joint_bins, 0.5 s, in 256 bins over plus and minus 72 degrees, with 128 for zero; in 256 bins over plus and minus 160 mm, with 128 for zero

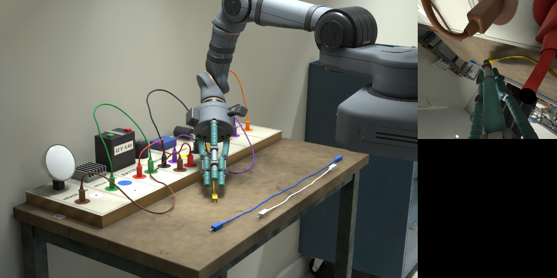R joints 20 -4 75 88 17 77 -98, 468 46 44, -38 70 -61, 28 -53 -80, 23. Torso joints 877. Base. Camera -179 1340 585, 44 -85 -29, -89 -46 1

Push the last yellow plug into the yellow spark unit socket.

127 128 134 126 132 124 126 0 128 128 128 128
